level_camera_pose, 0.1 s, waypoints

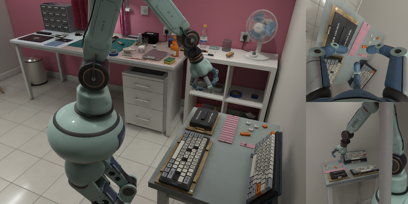R 246 496 984, 44 90 3, 82 -39 -42, 49, tips 0 -32 134, 28 17 134, -28 16 134. Base. Camera 675, 0 50 87, 100 0 0
R562624496544590503582461458049t500500500i500500500m500500500 B500500500

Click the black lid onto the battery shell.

done
